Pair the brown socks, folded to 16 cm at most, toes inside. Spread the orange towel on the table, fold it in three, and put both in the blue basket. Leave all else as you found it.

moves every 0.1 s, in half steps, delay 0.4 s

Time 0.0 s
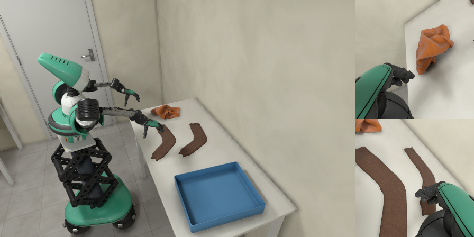C534 R452736552501600500581500559096t515488623i521606624m504606625r487607622l472604602e392642477 L400737650499600500420499440096t515512623i521394624m504394625r487393622l472396602e313713682

hold
B502499496
B507498484
B513495468
R504502500 B520492452
B525490440
B529488431
B531487425
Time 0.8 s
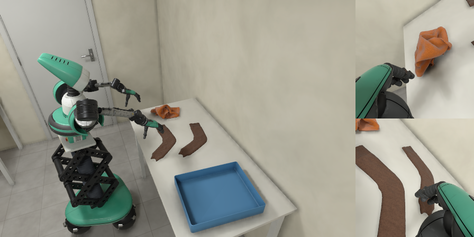C534 R453736549501600500582499557096t515488623i521606624m504606625r487607622l472604602e392642477 L403736648500600500418500442096t515512623i521394624m504394625r487393622l472396602e316713683

B532487424
L499498498 B530488426
B528488433
B524490443
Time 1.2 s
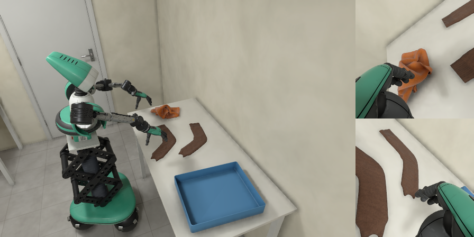C534 R460736529501600500591500542096t515488623i521606624m504606625r487607622l472604602e387642469 L428737636499600500410499457096t515512623i521394624m504394625r487393622l472396602e345713684

B518493456
B511496472
hold
hold
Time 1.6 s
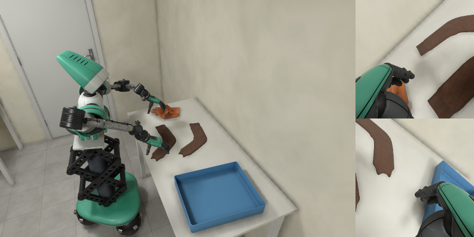C534 R463736505500600500597500523096t515488623i521606624m504606625r487607622l472604602e380642460 L453737616499600500403499476096t515512623i521394624m504394625r487393622l472396602e382713680

hold
hold
hold
hold
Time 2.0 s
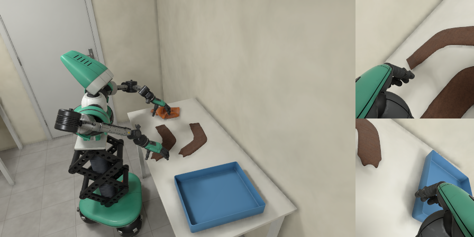C534 R463736496500600500599500517096t515488623i521606624m504606625r487607622l472604602e376642457 L461737607499600500402499483096t515512623i521394624m504394625r487393622l472396602e398713675

hold
R503498501
R510496498499498498500e502514488
R518496497500496496500e502526480
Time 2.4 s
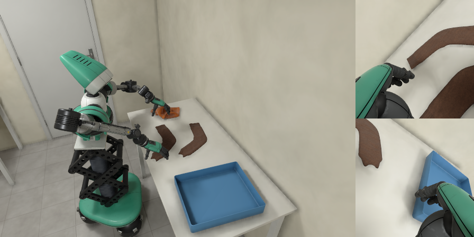C534 R463736497501600500599500517096t515488623i521606624m504606625r487607622l472604602e376642457 L460737608499600500402499482096t515512623i521394624m504394625r487393622l472396602e397713676

R524496497500496494500e504538472
R531494496500496494500e507546469
R536494498501494493500e512556465
R542494498501494491500e515566462
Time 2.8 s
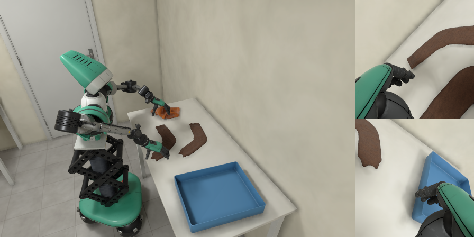C534 R464736497501600500598499518096t515488623i521606624m504606625r487607622l472604602e377643456 L460737608499600500402499482096t515512623i521394624m504394625r487393622l472396602e397713676

R548496500501494491500e521578461
R550498501499492492500e527588465
R552500505500490494500e532594472
R554504510500490494500e537600479
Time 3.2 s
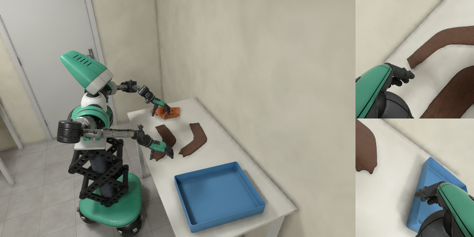C534 R471735496506600500598494521096t515488623i521606624m504606625r487607622l472604602e378652450 L460737608499600500402499482096t515512623i521394624m504394625r487393622l472396602e397713676

R555508519500490496500e544608486
R554510526500488496500e553606498
R553510535501486497500e556604510
R550514542499486498500e558602520
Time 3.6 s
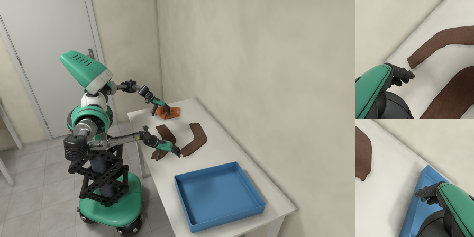C534 R481735497510599501596490526096t515488623i521606624m504606625r487607622l472604602e383669443 L460737608499600500402499482096t515512623i521394624m504394625r487393622l472396602e397713676

R548514554500484500500
R541516563499480503500
R538512571499478503500
R531510576499478503500e563572559
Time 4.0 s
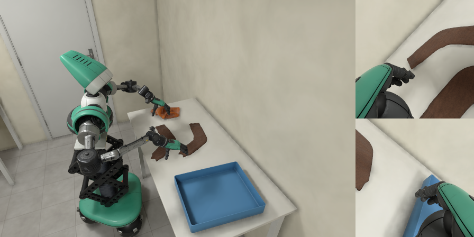C534 R492737502512599502593488535096t515488623i521606624m504606625r487607622l472604602e393690442 L460737608499600500402499482096t515512623i521394624m504394625r487393622l472396602e397713676

R524508581500478504500e561566566
R519506583500476504500e556556568
R513502581499476503500e551542566
R508498577499478503500e543534564
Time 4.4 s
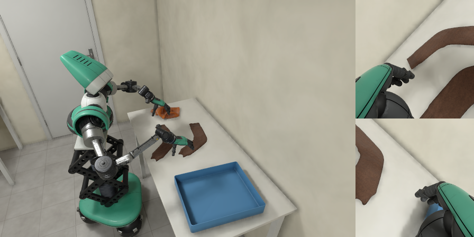C534 R500740515509600503588491547096t515488623i521606624m504606625r487607622l472604602e406708450 L460737608499600500402499482096t515512623i521394624m504394625r487393622l472396602e397713676

R503496570497480503500e538526560
R501496562499482503500e533518554
R500496552498484501500e526514543
R500498541498488501500e518510534
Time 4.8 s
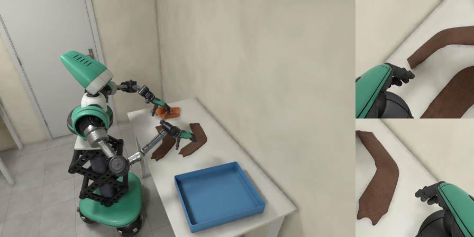C534 R504742532505600504579494561096t515488623i521606624m504606625r487607622l472604602e418720464 L460737608499600500402499482096t515512623i521394624m504394625r487393622l472396602e397713676

R499496529498492501500e512506523
R497498514500496500500
R497500503500498500500
hold
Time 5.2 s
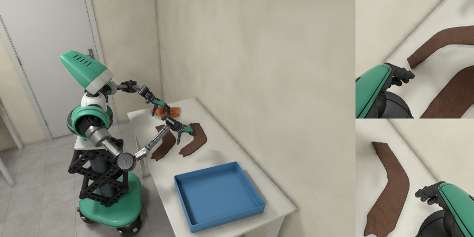C534 R504741544503600503571496571096t515488623i521606624m504606625r487607622l472604602e425724475 L460737608499600500402499482096t515512623i521394624m504394625r487393622l472396602e397713676

hold
hold
R500502500t500504501i500496501m500496500r500496500l500497502 L510504503t500496501i500504501m500504500r500505500l500503502
R500506500t500510501i500490501m500490500r500490500l500493504 L525508507t500490501i500510501m500510500r500510500l500507504
R500514500t500511501i500488501m500488500r500488500l500491504 L546516512t500489501i500512501m500512500r500512500l500509504
